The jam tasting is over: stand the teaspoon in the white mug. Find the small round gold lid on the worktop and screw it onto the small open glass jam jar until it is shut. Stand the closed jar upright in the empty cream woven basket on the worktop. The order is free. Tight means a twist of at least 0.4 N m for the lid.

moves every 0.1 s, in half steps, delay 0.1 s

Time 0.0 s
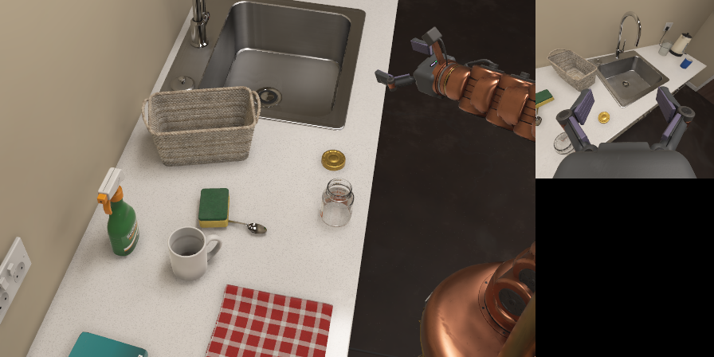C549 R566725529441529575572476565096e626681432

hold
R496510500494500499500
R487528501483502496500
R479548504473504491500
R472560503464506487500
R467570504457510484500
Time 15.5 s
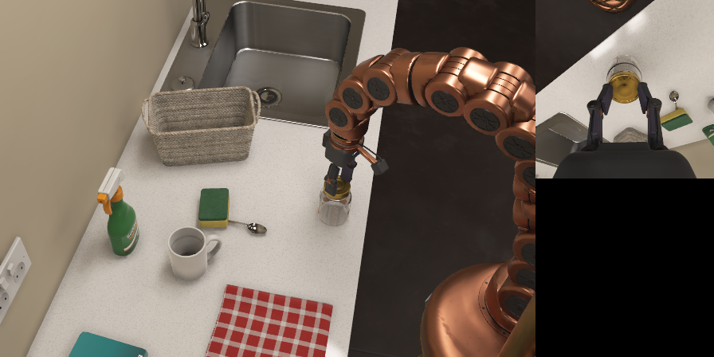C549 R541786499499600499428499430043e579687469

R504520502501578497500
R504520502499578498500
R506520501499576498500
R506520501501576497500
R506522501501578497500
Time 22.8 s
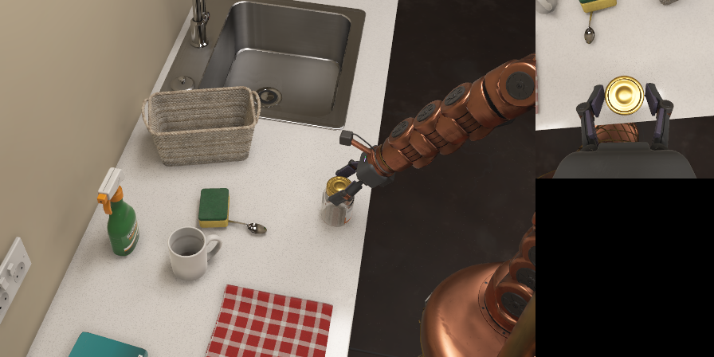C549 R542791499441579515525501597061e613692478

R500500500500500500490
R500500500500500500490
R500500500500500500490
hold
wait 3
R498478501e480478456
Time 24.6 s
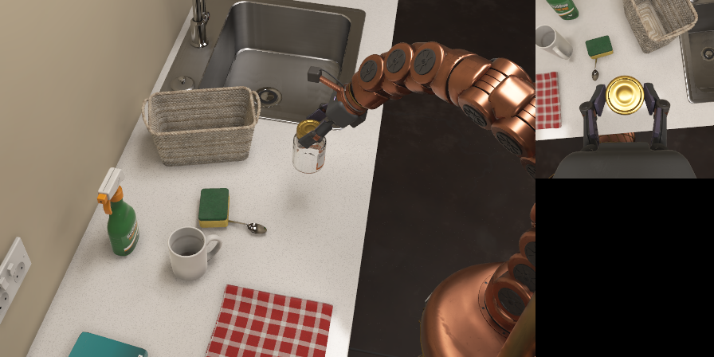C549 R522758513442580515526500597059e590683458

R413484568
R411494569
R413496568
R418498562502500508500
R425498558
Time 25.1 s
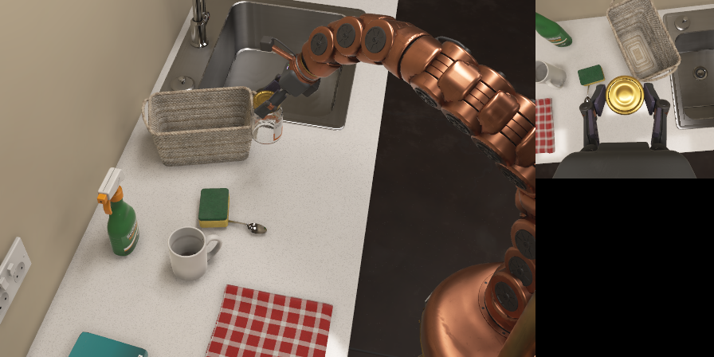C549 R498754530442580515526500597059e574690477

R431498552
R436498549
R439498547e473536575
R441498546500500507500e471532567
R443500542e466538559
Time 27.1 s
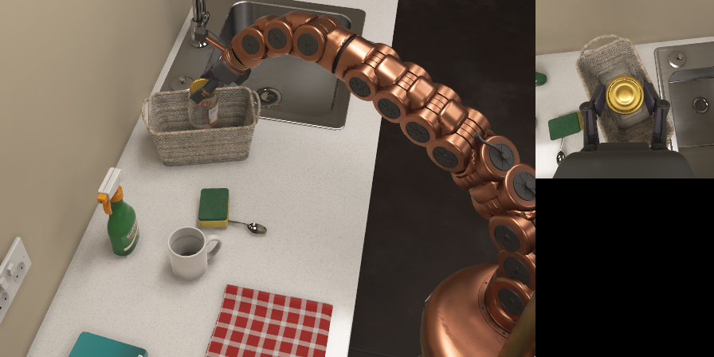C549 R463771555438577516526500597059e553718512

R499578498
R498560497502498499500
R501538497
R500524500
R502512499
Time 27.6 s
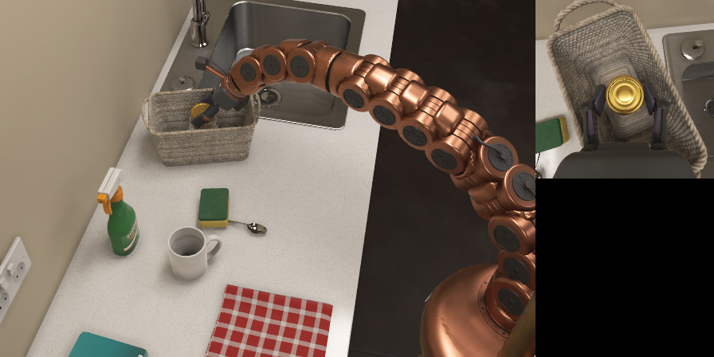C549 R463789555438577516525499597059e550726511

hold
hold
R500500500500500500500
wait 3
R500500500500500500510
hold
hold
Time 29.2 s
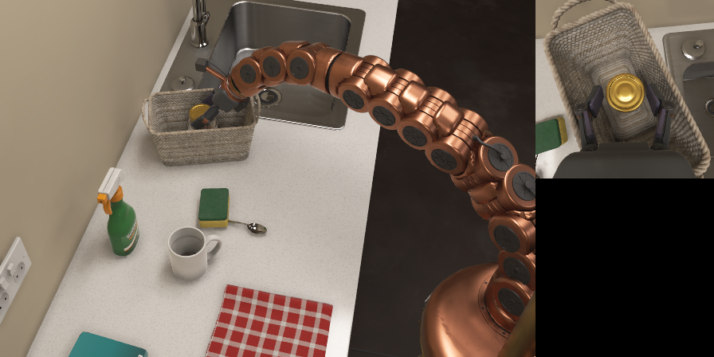C549 R463789554438577516525499597070e550726511

R503480501499484498500
R503474501500482500500
R503476501498482501500
R503484501498486501500
R499492503498492501500
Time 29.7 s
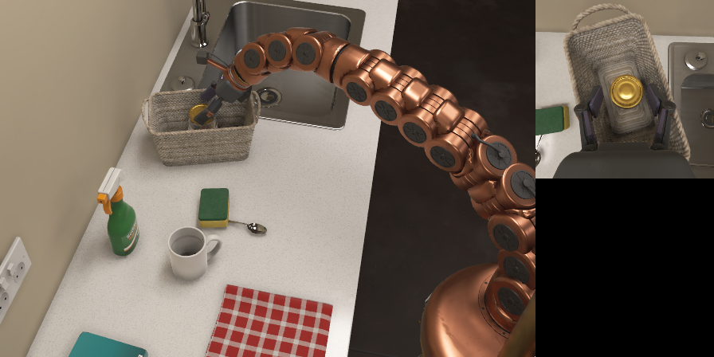C549 R464784554436577506510500599070e552726516

R501496502
hold
hold
R498500501500500500472
R494500501
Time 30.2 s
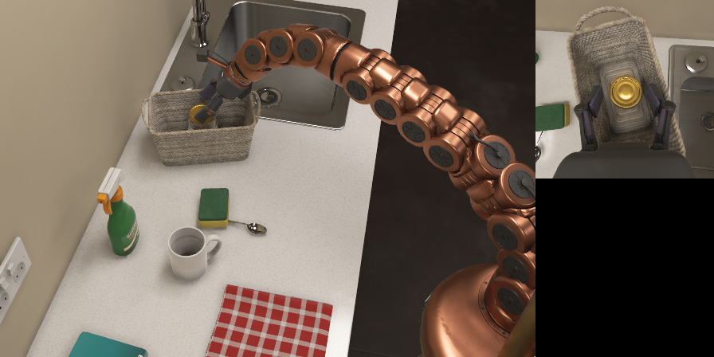C549 R464783555436577504508501600069e553727518

R494500501
R495500503
R497504502
R497512499
R499512498
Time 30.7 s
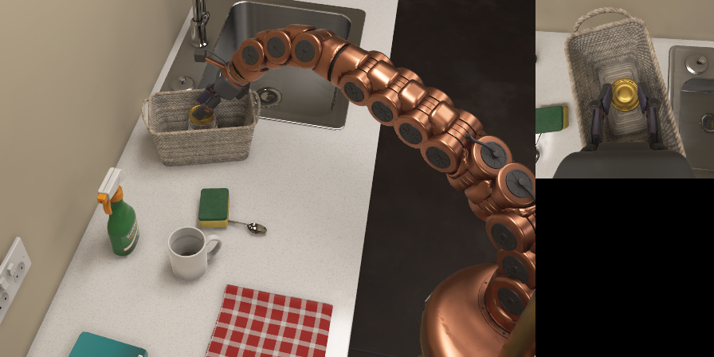C549 R462784555436577505508501600042e552729519

R499518498
R497522499
R497526499
R497528499
hold
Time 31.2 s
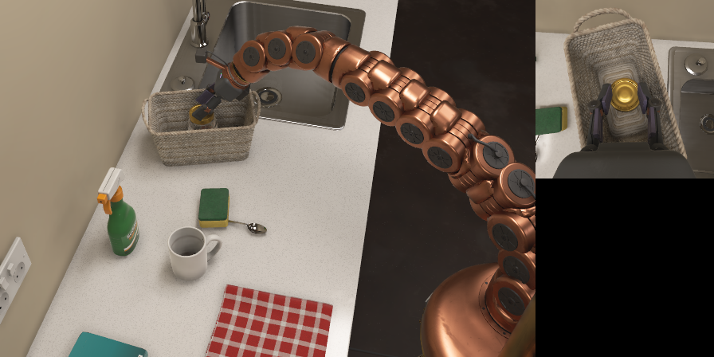C549 R462784555435576505508500600042e552729518

hold
R499532498
R499536498
hold
hold
hold
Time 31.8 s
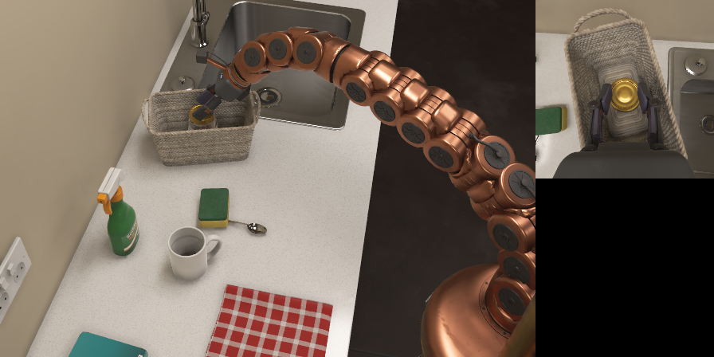C549 R462784555434575505508500600043e552728518

R497538499499506494500
R497538499499512494500
R497538499497514495500
R499538498498516497500
R499540498497512495500
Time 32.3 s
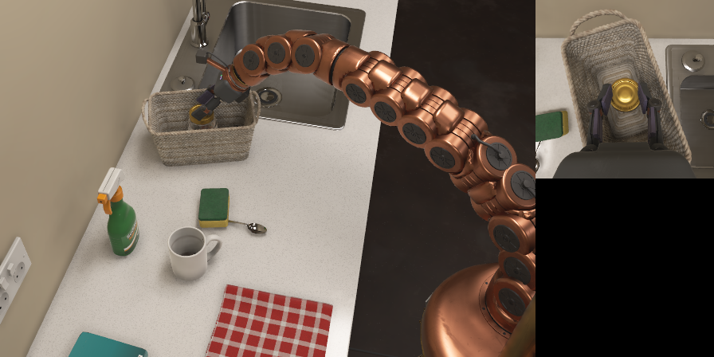C549 R462784555435575510515500599043e552727516

R499540498496508493500
R498538501496508493500
R499540498497508495500
R497504502500500500500
R497504502500500500497
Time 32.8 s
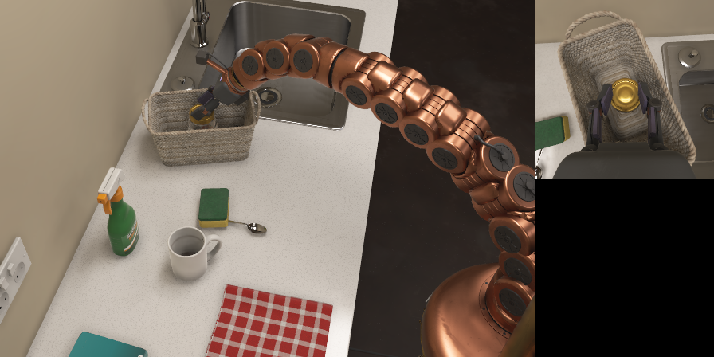C549 R462784555435575515521499598043e551725512

hold
R500506500
hold
R498506501499500498506
R497498499
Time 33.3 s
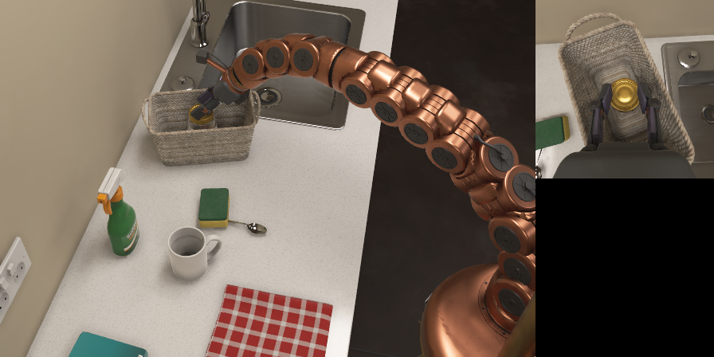C549 R462784555435574514521499598042e551724513

R499488498
R499478498
R501474502
R500482500
hold
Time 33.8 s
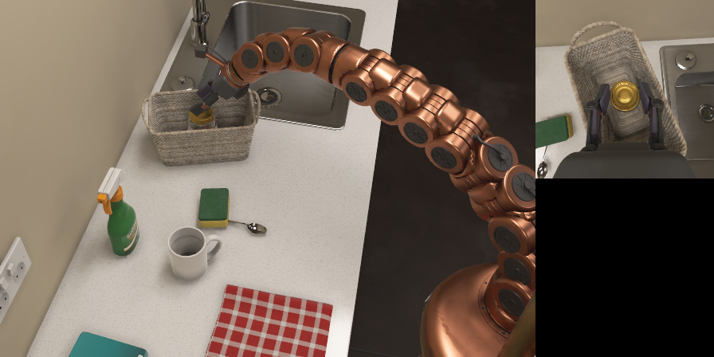C549 R462779555435575514521499598048e552723512

R500500500
hold
R502500499500500500524
R509494488
R519484470501502502500
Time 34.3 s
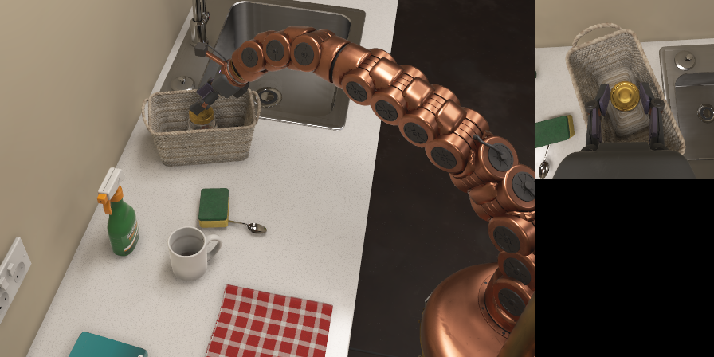C549 R462779555435575514521499598051e552722512

R530472449
R540466435500502500500
R546464422500504500500
R546470411
R547478401501504497500
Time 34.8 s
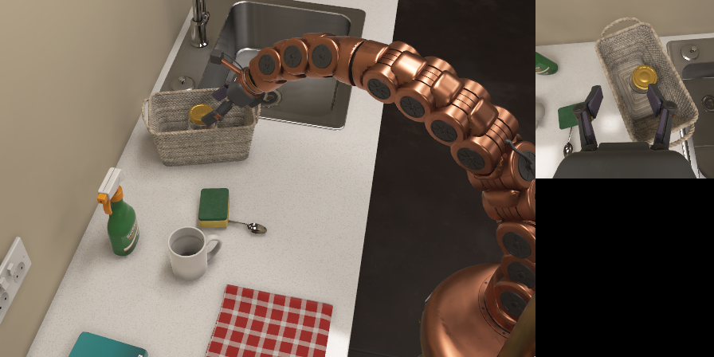C549 R472771538433573517523499597072e559707497

R548488395499506498500
R547498389500506500500
R544514388499506498500
R543532394499506498500
R537560407502506499500
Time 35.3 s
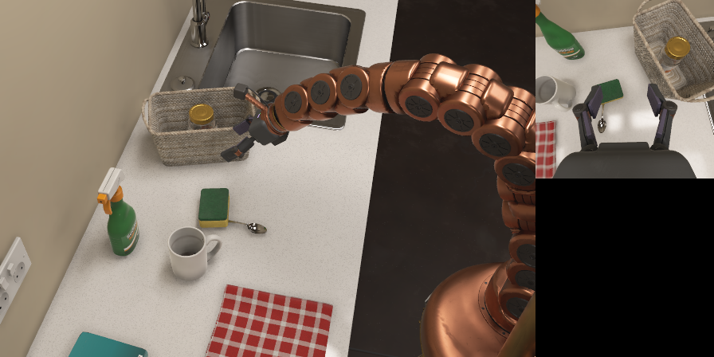C549 R485771510433571520528500596072e570694473

R531576420502506499500
R526584435500506500500
R522580449
R517568459499504498500
R510546470
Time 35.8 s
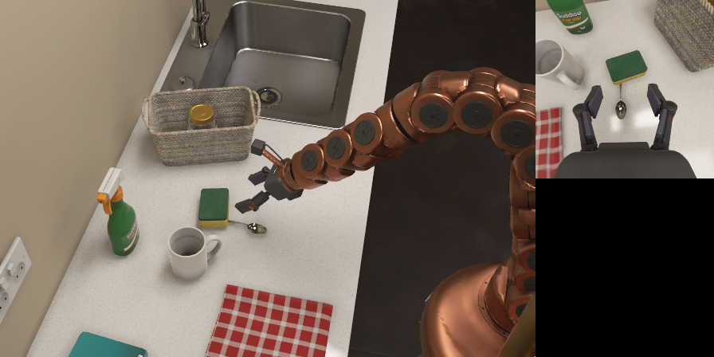C549 R492790491433570522532500595072e574700470

R507524484
hold
hold
R492518502502500499460
R484536505500498500460
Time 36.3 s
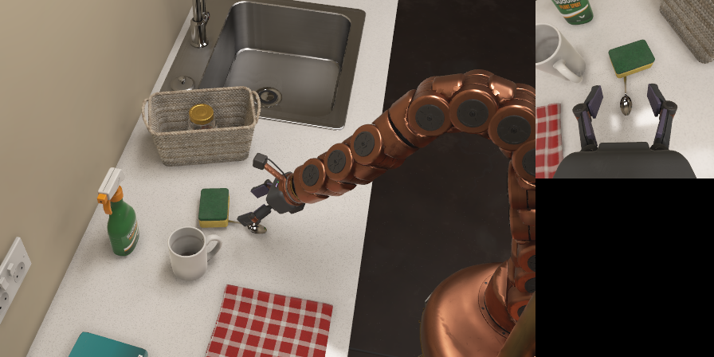C549 R493795488433571523533500594072e573703471

R481546507500496500460
R484546505500496500460
R489544502
R494538501
R498530501e492528517
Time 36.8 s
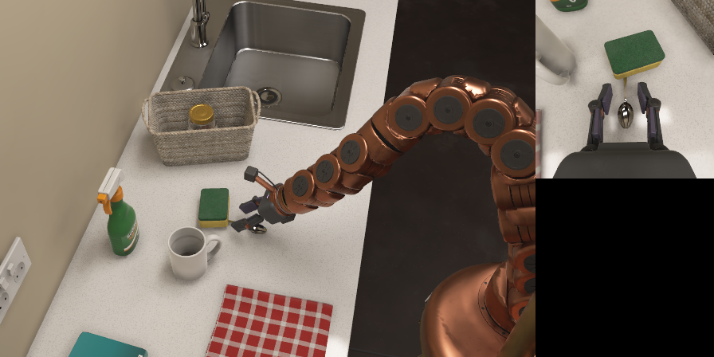C549 R489807490433571522531499595037e568713479

R500524500
R502514499
hold
hold
hold
R500500500500500500473
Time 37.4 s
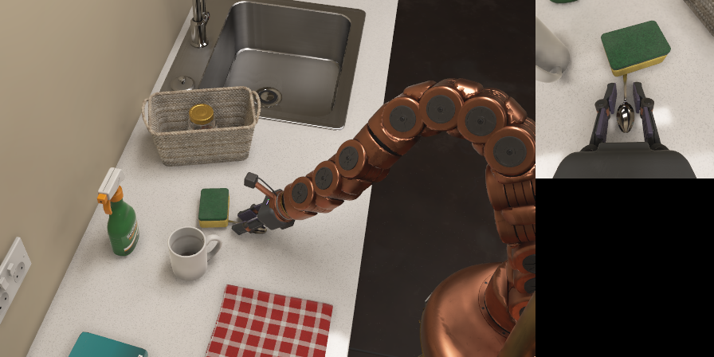C549 R489811490433571522531500595027e566718482

hold
hold
hold
hold
hold
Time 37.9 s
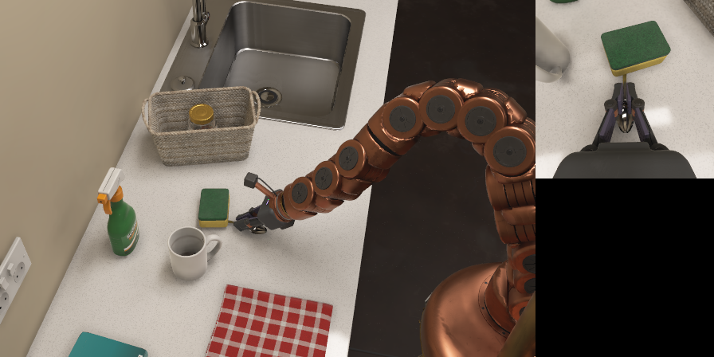C549 R489811490433571522531500595005e566718482

hold
hold
hold
hold
R502496503498500492500
R499490503496500486500
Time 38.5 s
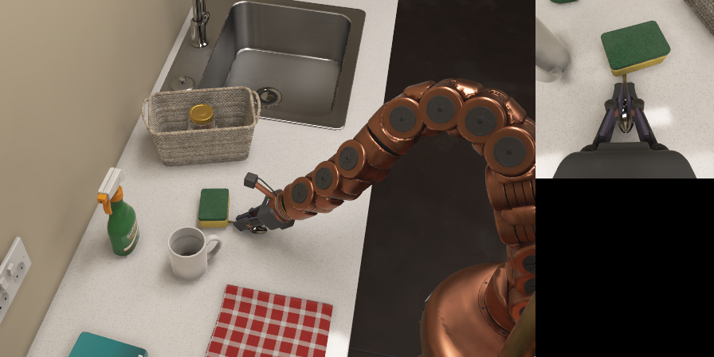C549 R489811490433571522531500595004e566718482

R497488502495500484500
R496488500495500484500
R494486501494500487500
R496488500494500487500
R497488499494498487500
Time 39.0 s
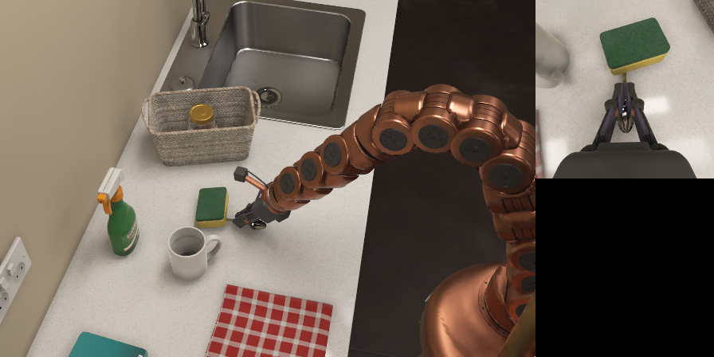C549 R488808490443580519531499595004e558710467

R504488495494498483500
R517490494493500481500
R536494490494500487500
R553496486496500493500
R556492484498500497500
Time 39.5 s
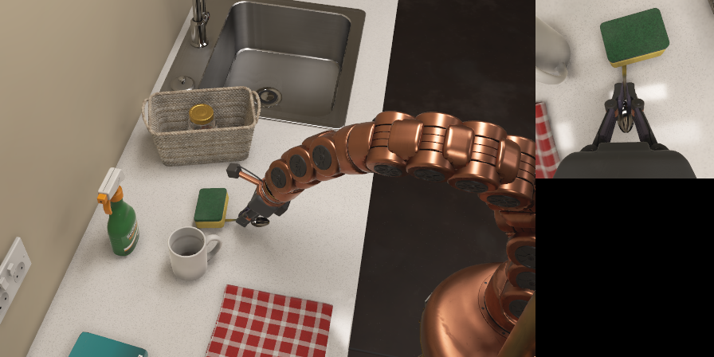C549 R491806488455588515530499595004e555708454

R551484483500500496500
R542470488500498493500
R528454492502494492500
R512442497507484493500
R503440501513474490500
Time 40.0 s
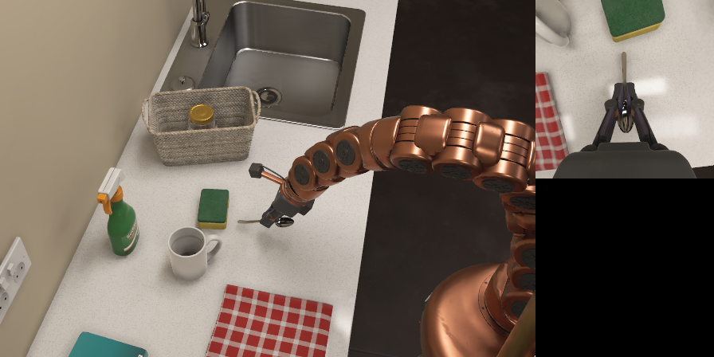C549 R504800485458590514529498596004e564702449

R497440502517468490500
R493444500517468490500
R488452496515466491500
R482460494515466491500e500482500
R484466493515466491500e498484501
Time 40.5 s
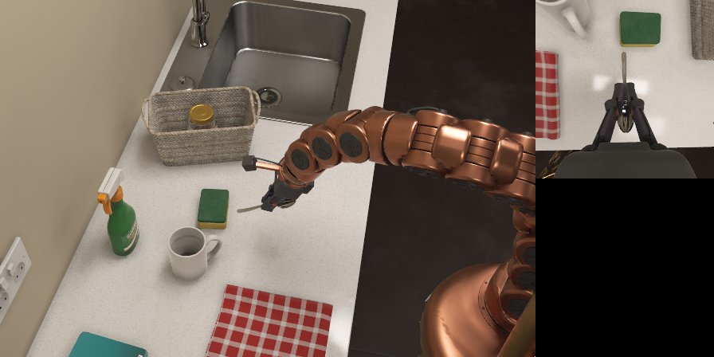C549 R503785484463591517501482598004e567697442

R480464494515466491500
R481464495514466489500
R482468494514468489500
R481466493515468491500
R483470492514466489500
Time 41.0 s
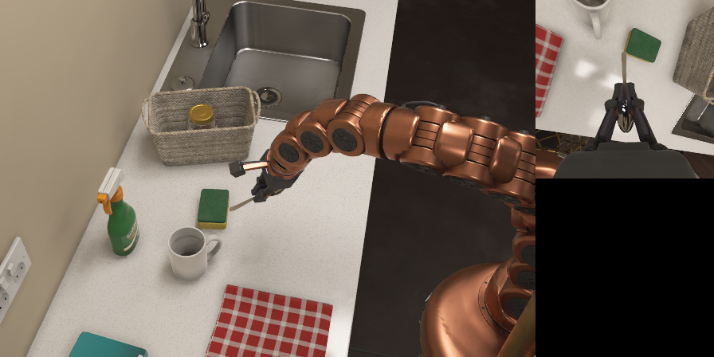C549 R498776482467592519468470590004e565694441

R480470494513466487500
R479474492513466487500
R475480490512466488500
R472486489512466488500
R471494487512466488500
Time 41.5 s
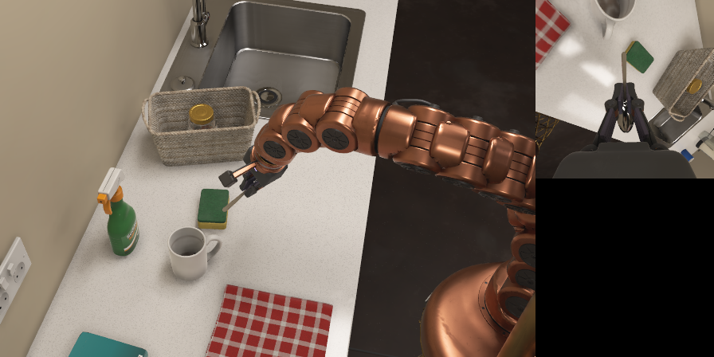C549 R492768479472593522438465570004e562693441

R467494485512466488500
R467500485512466488500
R466502486512466488500
R466502486512466488500
R466500486510466487500
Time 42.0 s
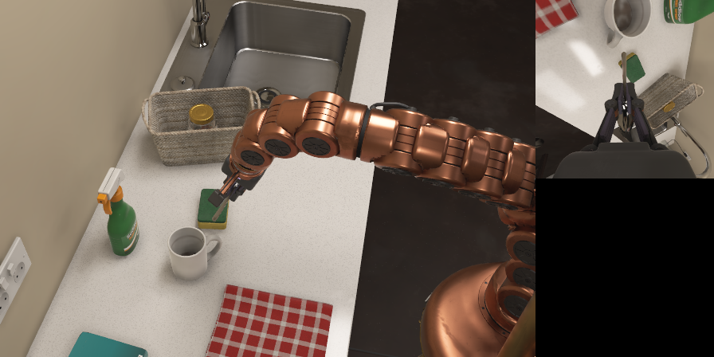C549 R484768476476594525416467543004e554697443

R466500486510466487500
R466500486509466488500
R465500484509466488500
R466504486509466485500
R466502486508466486500e456534520
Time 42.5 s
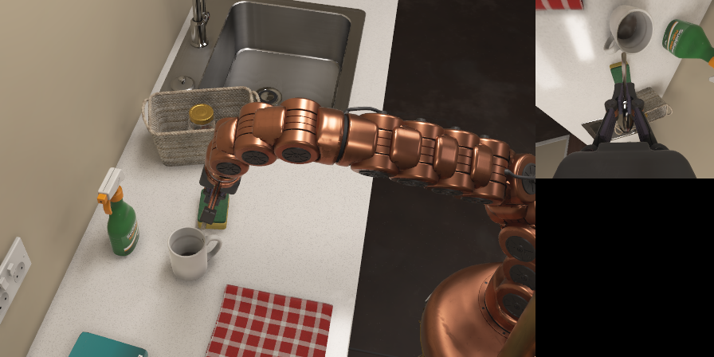C549 R474767471480594528403476511004e545704448

R464500487508466486500e455528507
R466504486509466485500e450534498
R465500484509466485500e450540491
R467502485508468486500e448544488
R471502487509474488500e450550479
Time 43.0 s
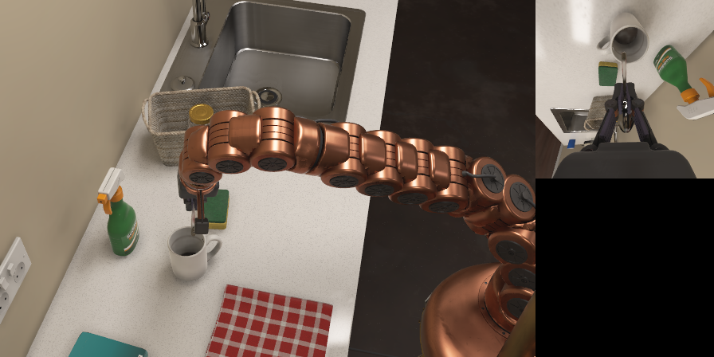C549 R465767467484594529403491478004e532714450

R476502491506480491500e460540477
R486502492505486492500e474526476
R496502498502492496500e485514488
R500500500502498499500
hold
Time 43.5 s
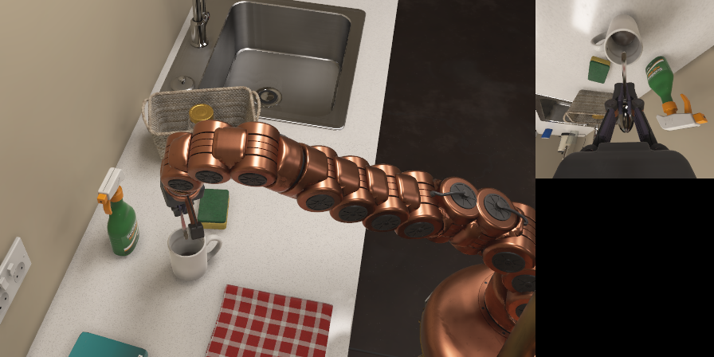C549 R459768465487594531408500461004e523723446

hold
R500500500
hold
R501510497
R501526494
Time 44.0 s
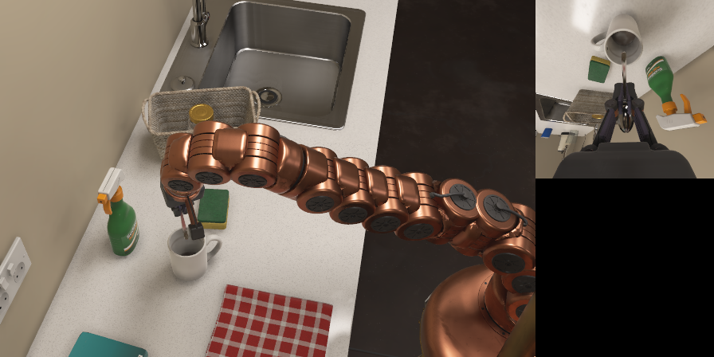C549 R459768465487594531408500461004e523723445

R505546492e517492508
R506562491
R508568490
R505564490
R505552490
